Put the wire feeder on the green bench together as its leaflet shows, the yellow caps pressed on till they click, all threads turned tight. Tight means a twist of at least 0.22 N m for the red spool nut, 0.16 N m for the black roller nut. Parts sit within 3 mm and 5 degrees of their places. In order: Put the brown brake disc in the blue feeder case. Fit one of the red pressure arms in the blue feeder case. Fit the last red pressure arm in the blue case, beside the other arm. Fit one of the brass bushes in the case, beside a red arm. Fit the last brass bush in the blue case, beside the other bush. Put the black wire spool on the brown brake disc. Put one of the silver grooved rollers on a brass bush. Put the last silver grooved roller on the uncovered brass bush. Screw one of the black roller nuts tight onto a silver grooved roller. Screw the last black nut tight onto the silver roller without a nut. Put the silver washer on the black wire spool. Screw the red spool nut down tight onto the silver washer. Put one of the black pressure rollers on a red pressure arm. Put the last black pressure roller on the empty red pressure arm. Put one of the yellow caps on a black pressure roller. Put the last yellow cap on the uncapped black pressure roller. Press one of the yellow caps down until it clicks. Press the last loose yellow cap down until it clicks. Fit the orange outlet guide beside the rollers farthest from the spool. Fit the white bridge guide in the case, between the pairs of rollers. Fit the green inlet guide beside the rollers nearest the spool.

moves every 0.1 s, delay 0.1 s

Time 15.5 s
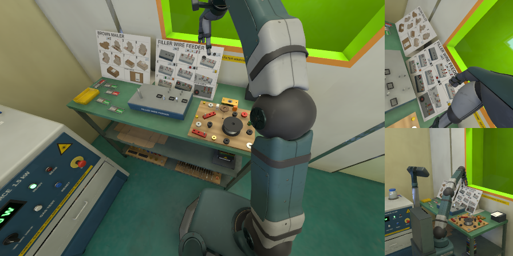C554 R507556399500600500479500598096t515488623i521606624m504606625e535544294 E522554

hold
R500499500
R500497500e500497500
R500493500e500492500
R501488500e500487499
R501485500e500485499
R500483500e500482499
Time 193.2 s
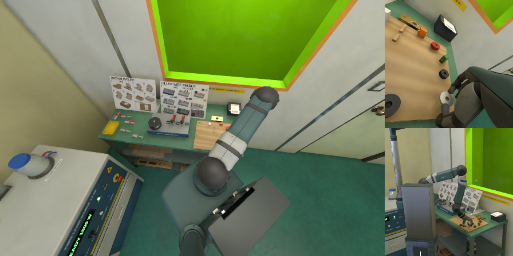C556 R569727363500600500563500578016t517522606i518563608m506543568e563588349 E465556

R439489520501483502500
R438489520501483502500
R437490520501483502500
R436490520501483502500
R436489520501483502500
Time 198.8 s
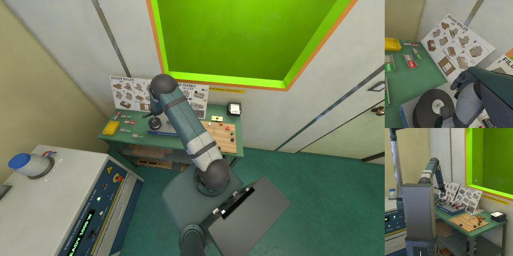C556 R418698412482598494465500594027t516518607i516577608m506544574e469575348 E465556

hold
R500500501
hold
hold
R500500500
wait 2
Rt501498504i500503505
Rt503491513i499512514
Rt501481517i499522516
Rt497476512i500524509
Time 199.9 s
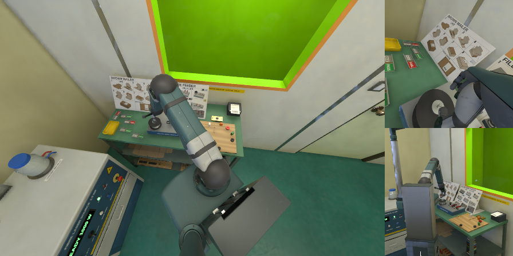C556 R418698413482598494465500594033t517515612i515582615m506544574e469575348 E465556

Rt498481504
Rt499489499
Rt499495499
hold
hold
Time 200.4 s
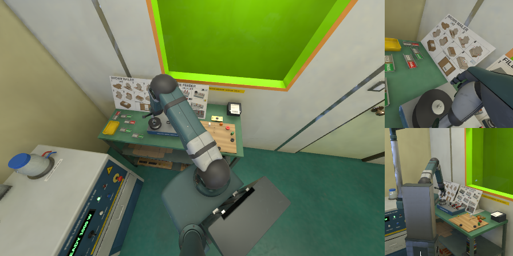C556 R418698413482598494465500594070t516489623i515606624m506544574e469575348 E465556

hold
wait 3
R512496499500502500500t501516502i500483502
R527492499500505500500
R545495498500508501500t500514501i500485501
R558503498500510501500t500509500i500490500
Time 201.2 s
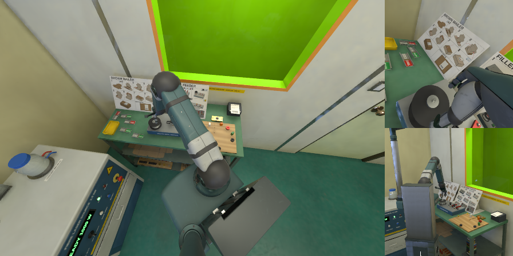C556 R428696412481598495471499596048t516503625i515589626m506544574e474571349 E465556

R564508498499512501500t500509500i500489500
R566509498499512500500t500511500i500491500
R567508497500513500500i500496500
R568508497500513501500t500501499i500496499
R567508498500514501500t500513498i501483497m500500498
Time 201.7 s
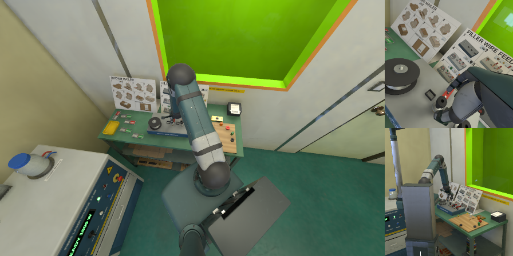C556 R457700410479598498490500600031t515515625i515578626m506544574e485568352 E465556

R568508498499515500500t500501499i500496499m500500501
R568508498499515500500i500504501m500500501
R568508498500515500500
R568508497500516500500
R568508497500516501500
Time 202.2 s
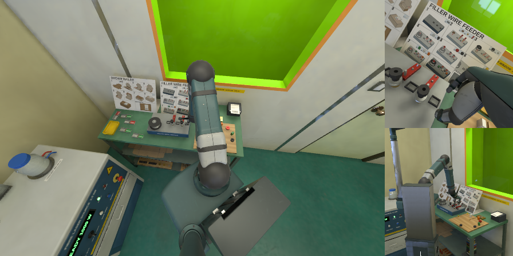C556 R490704409478597504517500599028t515517624i516576626m506544574e502568357 E465556

R568508497500516500500
R568508497501516500500
R569508497500517500500
R569508497500517501500
R569508497500516500500
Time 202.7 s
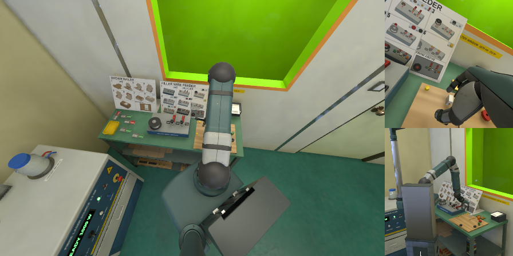C556 R527708407478597511547501588029t515516624i516577626m506544574e525571358 E465556

R568508497501516500500
R568508496501516500500
R566509496501515500500
R554512496500512500500
R540514497500508500500
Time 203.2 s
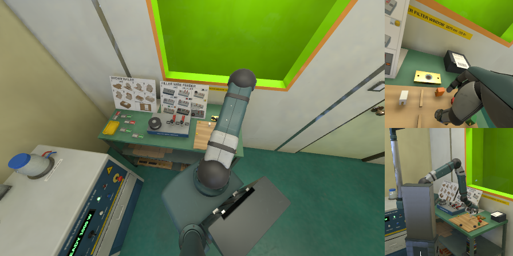C556 R558713406481597518568500573029t515516624i516577626m506544574e543577356 E465556

R522510498500504500500
R509504499
hold
hold
hold
R501500500500500500500
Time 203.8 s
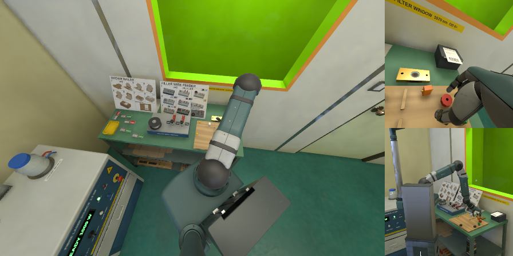C556 R564715406481597518571500570029t515516624i516577626m506544574e547579356 E465556

hold
R501500500
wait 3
R511505505500502500500
R521511510500503500500
R521520510500503500500
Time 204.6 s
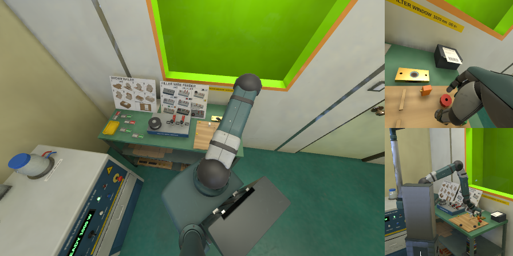C556 R565716406482597518572500570029t515516624i516577626m506544574e548580356 E465556

R514525506
R507526502
R503522501
R501513500
R501505499
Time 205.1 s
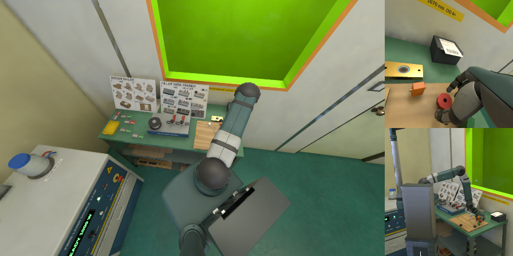C556 R572728409482597518574501568029t515516624i516577626m506544574e552592358 E465556

hold
hold
hold
hold
Rt500505501i500494500
hold
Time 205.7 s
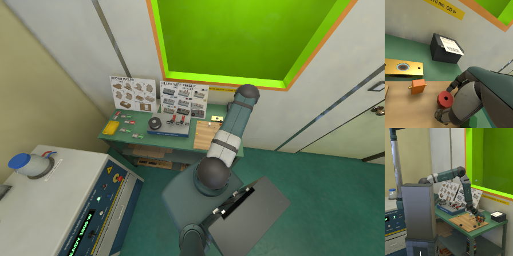C556 R572729409482597519574500568029t515516624i516577626m506544574e552593358 E465556

Rt500505500i500494499
Rt500505500i500494500
Rt500505500i500495500
Ri500496500
Rt500502499
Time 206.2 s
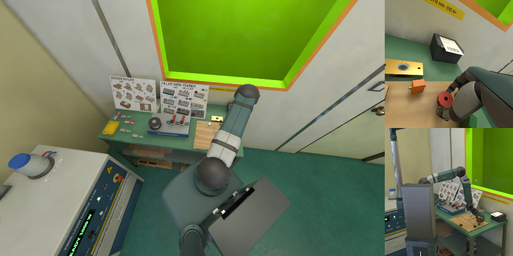C556 R572729409482597519574500568018t515523625i516569626m506544574e552593358 E465556

Rt500506498i500493498m500500497
R500493500
R499481500t501508499i501492498m500500497
R489472500500498500500i501493499m500500497
R472471501500495500500m500500497
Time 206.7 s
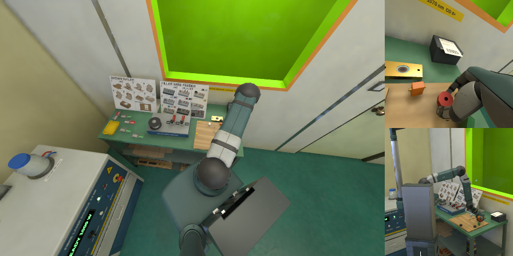C556 R572726409482597519574500568018t515523624i515568625m507544572e551590358 E465556

R455476501500491500500m500500497
R442482501500489500500
R436486501500487500500t500507499m500500497
R434487502500486500500
R433487502500486500500
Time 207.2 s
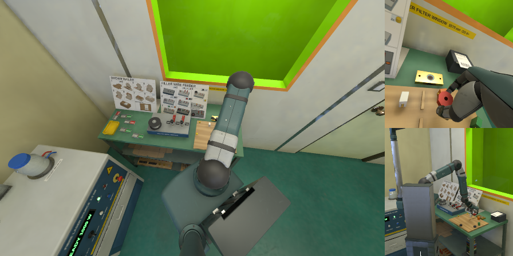C556 R546713409480597516560500580017t515524624i515568626m507544567e535577359 E465556

R433487502500486501500m500501498
R432487502500486501500
R432487502500485501500
R432487501500485500500
R432487501500485500500
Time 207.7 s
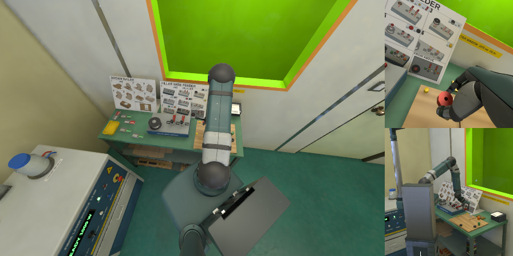C556 R517707410477597511541500591018t515523625i515568626m507545565e519571359 E465556

R432487501500485501500
R432487502500485501500
R432487501500486500500
R432486501500486500500
R432486501500486500500
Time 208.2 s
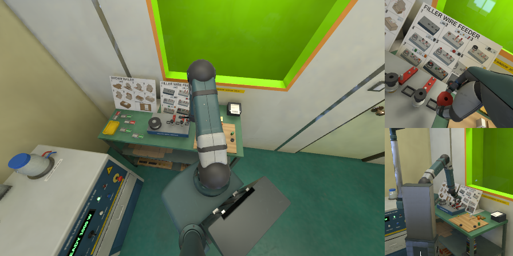C556 R484701410475597504515500599018t515523625i515568626m507545564e500566355 E465556

R433487501500487501500
R432487501500487501500
R432487500500488501500
R433486500500488500500
R433486500500488500500
